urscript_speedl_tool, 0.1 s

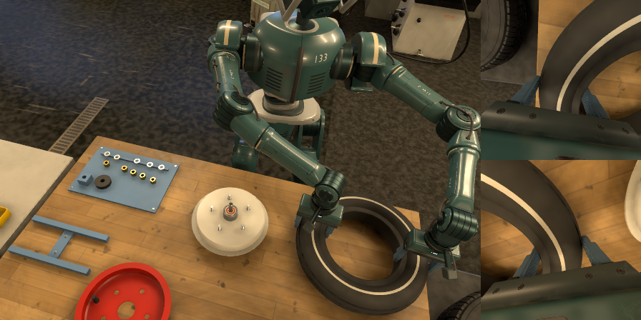R 246 840 467, 0 100 1, -94 0 35, 77. L 512 841 371, -2 100 0, -95 -2 33, 78. Base. Camera 894, 4 76 65, 100 -5 0

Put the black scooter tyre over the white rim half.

speedl(in_tool([0.000, 0.051, -0.150, 0.00, 0.00, 0.00]), a=5) # right
rq_move(100) # right
speedl(in_tool([0.010, 0.044, -0.149, 0.00, 0.00, 0.00]), a=5) # left
rq_move(98) # left
set_base([0.000, 0.000, 0.00])
